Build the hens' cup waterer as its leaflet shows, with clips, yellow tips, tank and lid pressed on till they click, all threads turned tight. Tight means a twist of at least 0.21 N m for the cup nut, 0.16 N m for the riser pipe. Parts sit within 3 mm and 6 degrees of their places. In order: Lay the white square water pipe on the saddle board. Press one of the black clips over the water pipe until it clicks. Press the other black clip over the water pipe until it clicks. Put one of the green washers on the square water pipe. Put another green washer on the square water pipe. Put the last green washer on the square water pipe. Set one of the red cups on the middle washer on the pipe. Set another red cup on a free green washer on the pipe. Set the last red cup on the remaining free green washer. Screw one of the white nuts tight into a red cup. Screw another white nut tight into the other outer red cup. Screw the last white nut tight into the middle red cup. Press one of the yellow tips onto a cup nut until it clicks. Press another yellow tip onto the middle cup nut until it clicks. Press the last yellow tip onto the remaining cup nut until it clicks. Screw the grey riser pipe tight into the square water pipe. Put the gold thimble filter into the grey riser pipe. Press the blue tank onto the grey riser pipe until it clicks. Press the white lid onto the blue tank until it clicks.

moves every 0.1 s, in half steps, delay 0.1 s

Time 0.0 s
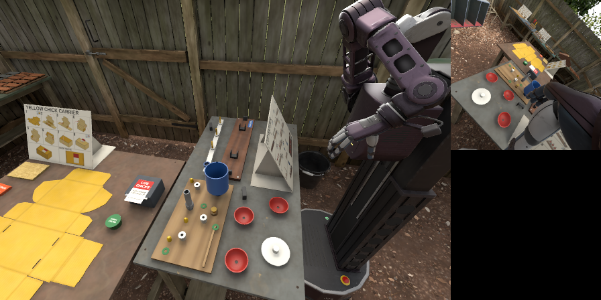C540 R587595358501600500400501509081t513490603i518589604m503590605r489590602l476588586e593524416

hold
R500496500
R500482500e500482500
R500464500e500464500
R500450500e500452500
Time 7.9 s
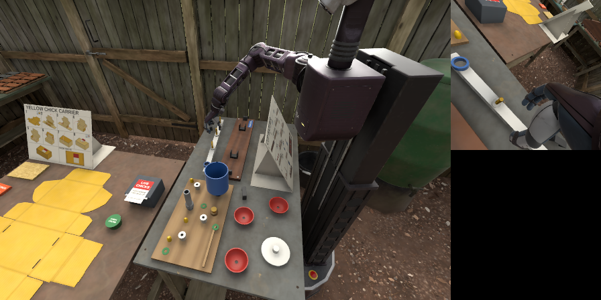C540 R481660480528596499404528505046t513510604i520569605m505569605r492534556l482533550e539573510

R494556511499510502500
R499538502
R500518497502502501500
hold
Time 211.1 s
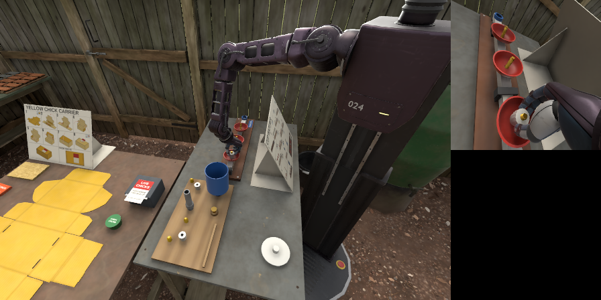C540 R505663437488599494588514546020t512523604i521556605m505555605r492534551l482533546e507555445

R501498498500614500500r500500498l500501498
R501498498500614500500
R500498497500614500500t504514496r500501498l500501498
R500498497499616502500
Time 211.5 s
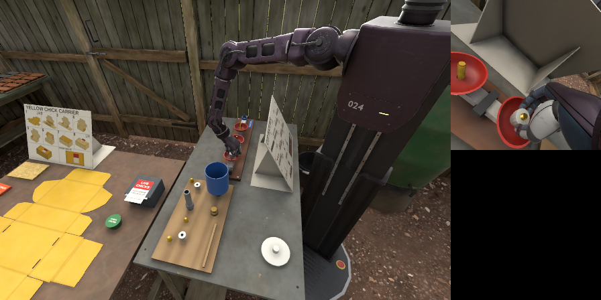C540 R505663437487599505594514468020t512523604i520555605m505555605r492534549l482534544e509555447

R500498497499616502500
R500498500500612500500
R500498500500612500500
R500498500502610501500
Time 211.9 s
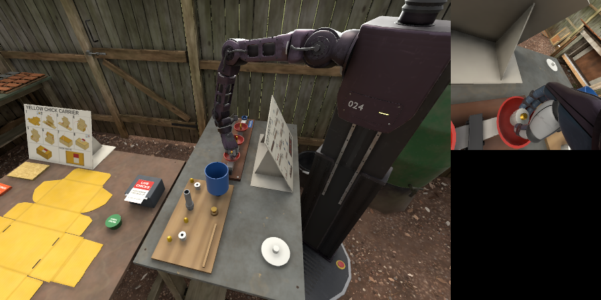C540 R505663437495599512540513410020t512523604i520556605m505555605r492535548l482535543e511553450

R500498500502606501500
R502498501500602500500
R502498501500598500500
R500498500500598500500
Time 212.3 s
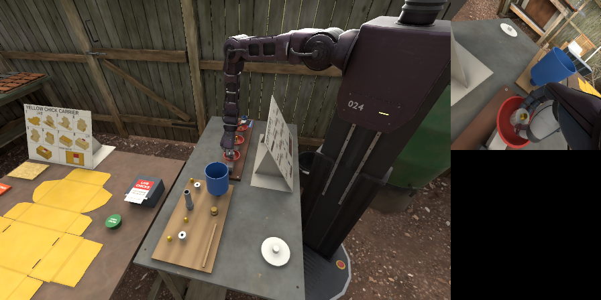C540 R505663437505599512467513406020t512523604i520556605m505555605r492535548l482535543e512551453

R502498501502600501500
R503498500502608501500
R503500500503608500500
R503500500501598498500
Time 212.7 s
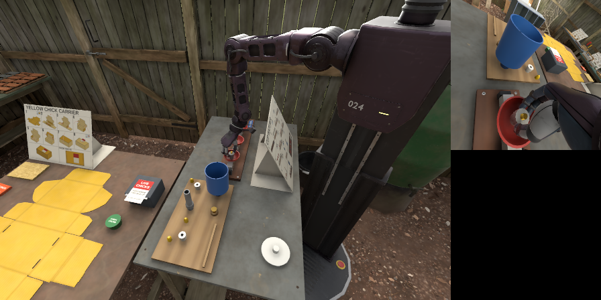C540 R505663438512599506413513453020t512523604i520556605m505555605r492535548l482535543e513551453

R504498501501578498500
R504498501502544501500
Rt503512497m501497499r500501499
Rt503509498i498492498m501499499
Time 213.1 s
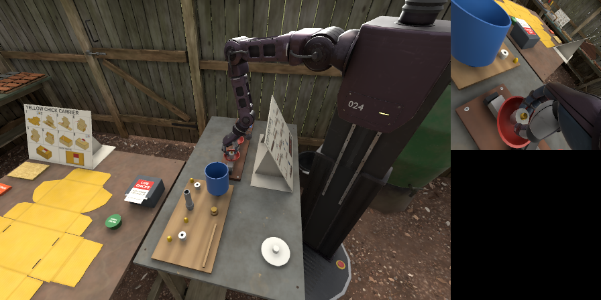C540 R505663438514599500401514496020t512523604i520556605m505555605r492535547l482535543e513552453

hold
Rt502508498i499494498
R500498497500498500500t501503499i500497499m500499500
R500498497500494500500t500499500i501500500m500500501
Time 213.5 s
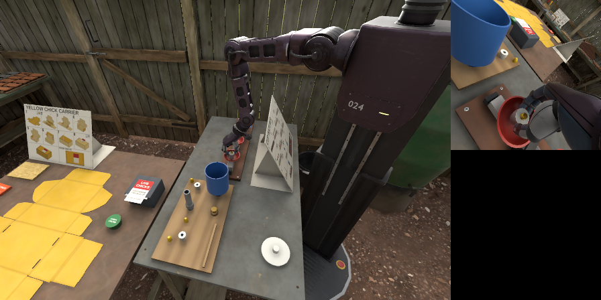C540 R505663438514599501401514496021t513522604i520556605m506555604r492536547l482535542e513552453

R501498496500478500500t500497500i500503500m500503500
R502498497500456500500t500496500i500505500m500505500
R501498496500424500500t500495500i499506500m500507500r500499503l500499503
R501500496500398500500m500506500l500499502
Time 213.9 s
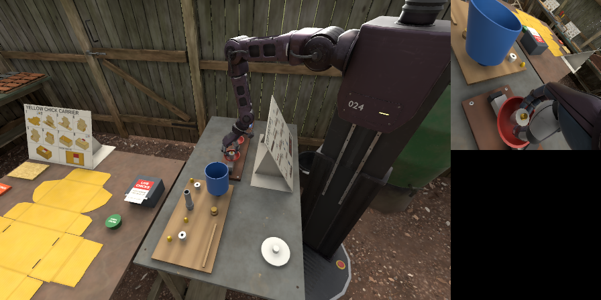C540 R505663438513599503404513474028t513519604i520560605m506559605r492536547l482535543e513552453

R501500496500388500500t500498500i500502500m500503500r500498506l501498505
R502500497501392498500l500499502
R504498498501396498500r500500503
R504498498500400500500r500500502l500500501
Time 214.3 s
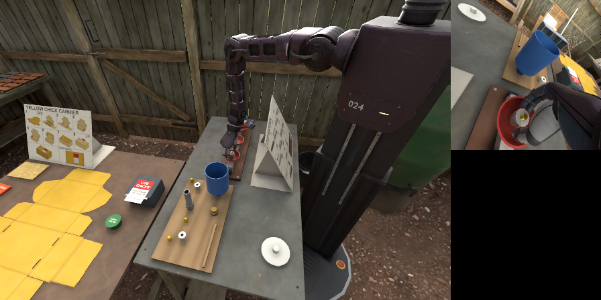C540 R505663438507599512449514415035t512516604i520563605m506563605r492534553l482533547e513551453

R504500498500400500500r500500502
R505500496500400500500
R505500496501396498500l500500501
R504500498501388498500r500500501l500500501
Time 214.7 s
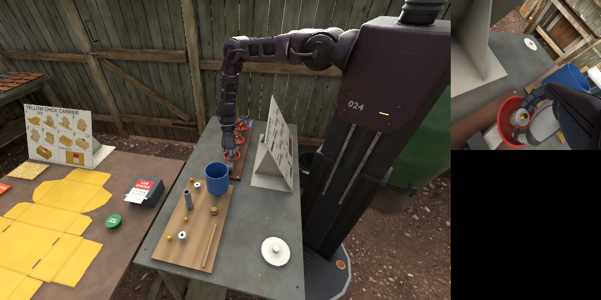C540 R505663437497599513517514402035t512516604i520563605m506563605r492534555l482533548e512552452

R504498501500382500500l500500501
R504498501500378500500l501500502
R506500499501376498500
R503500500503376500500
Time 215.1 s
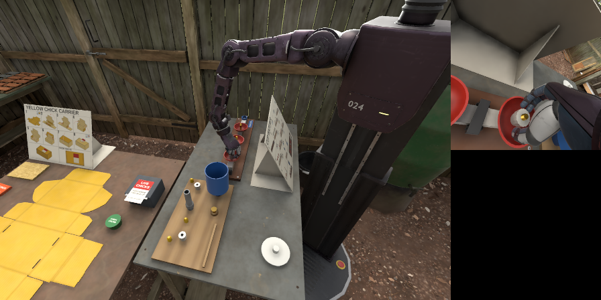C540 R505663438488599507584514447035t512516604i520563605m506563605r492534556l482533549e511554450

R503498500500374500500
R503498500500374500500e489506484
R503500500501376498500
R501500498501376498500
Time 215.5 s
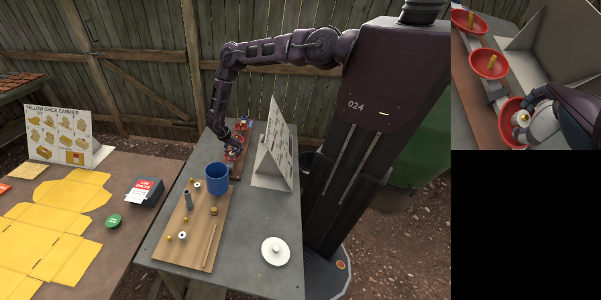C540 R505663438486599495594514531035t512516604i520563605m506563605r492534556l482533550e509555447

R503498500501374498500
R501498498500376500500
R501500498500374500500
R502500497500384500500
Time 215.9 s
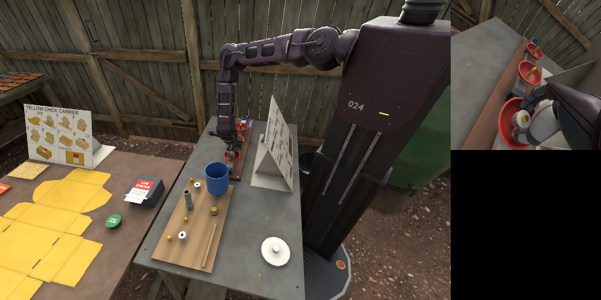C540 R505663438495599487536514592035t512516604i520563605m506563605r492534556l482533550e508556446

R502498497500398500500
R502498497500430500500
R501500498500468500500
R503500500500492500500
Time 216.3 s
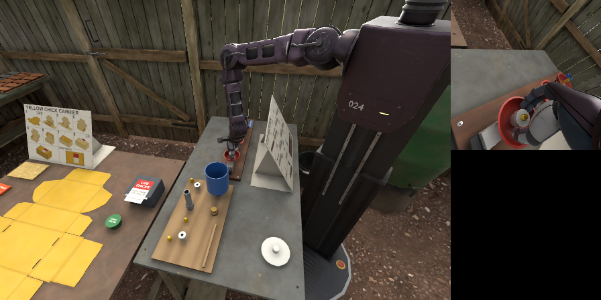C540 R505663438503599486476514596035t512516604i520563605m506563605r492534556l482533550e509556447

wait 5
R500500500
hold
hold
Rt500501500i500499500
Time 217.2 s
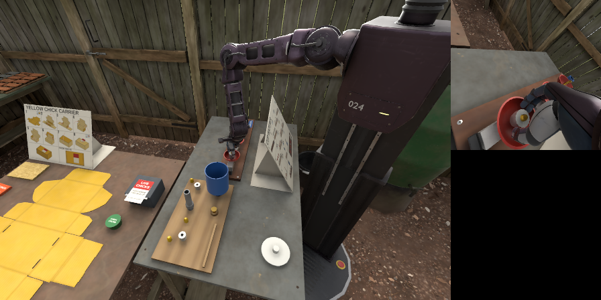C540 R505663438504599486475514596035t512516604i520563605m506563605r492534556l482533550e509556447

Rt500505500i500495500m500490500
hold
R501498498500504500500t500504500i500495500m500495500
R501498498500512500500t500501500i500495500
R501498498502530501500t500501500i500499500m500499500
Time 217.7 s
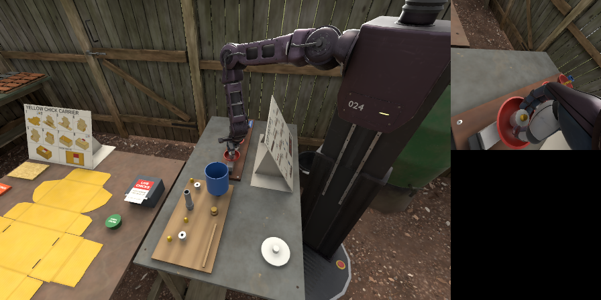C540 R505663438504599486476514596025t513519604i520558605m506556605r492534556l482533550e509556447

R502500497502552501500t501506499i499498499m499496499r500500498l500500499
R502500497500582500500t501508499i499498499m499495499l500500498e491500488
R502500497500606500500t501508498r500500497
R502498497500618500500t502509498i500497499m500497499l500500498
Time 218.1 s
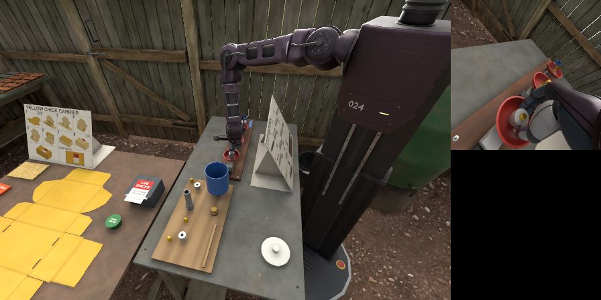C540 R506663438498599486511514598021t512521604i520556605m505554605r492534554l482533549e508556446

R502500497501622498500t503510498i500496499m500496499r500500498l501500498
R501500498500622500500t503511497i499495499m500495498r500500498
R501498498500624500500t503513497i499495499r500500498l500500498
R501498498500622500500r500500498l500500498
